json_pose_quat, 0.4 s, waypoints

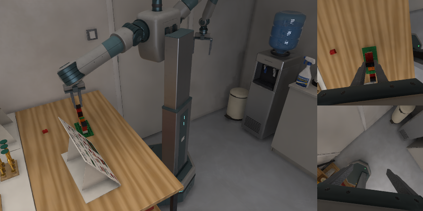R -43 -538 326, 0 0 -100, -95 -31 0, 128. L 383 468 176, 0 0 -100, -48 -88 0, 30. Base. Camera -821 1315 1030, 46 -71 -53, -84 -55 0
{"right": {"position": [-0.043, -0.538, 0.326], "rotation": [0.002, -0.809, 0.588, -0.001], "gripper": 0.128}, "left": {"position": [0.383, 0.468, 0.176], "rotation": [0.001, -0.968, 0.249, 0.001], "gripper": 0.030}, "base": [0.000, 0.000, 0.000]}

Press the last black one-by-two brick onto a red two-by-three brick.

{"left": {"position": [0.381, 0.470, 0.171], "gripper": 0.000}}
